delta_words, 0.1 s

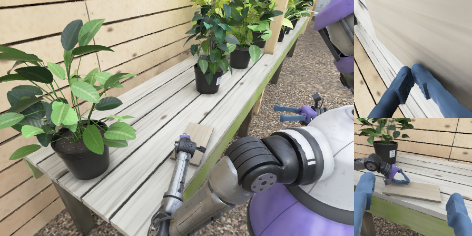R 431 475 723, -98 7 21, 22 19 96, 100. L 36 687 783, 0 56 83, 0 83 -56, 0. Camera 720, 0 57 82, 100 0 0

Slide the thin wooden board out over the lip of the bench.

R right 0 tipaway 0 L right 5 down 5 near 25 tipnear 1
